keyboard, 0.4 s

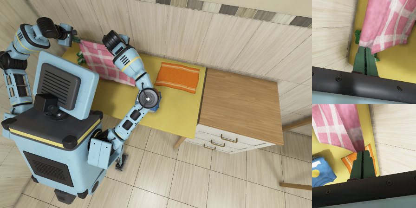R -166 619 652, 17 81 56, 22 -59 78, 2. L -500 622 743, 16 82 56, -22 58 -78, 1. Base. Camera 1787, 0 90 43, 100 1 0

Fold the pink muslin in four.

R> d11 f25 w39 x2 L> d12 f25 w39 x1
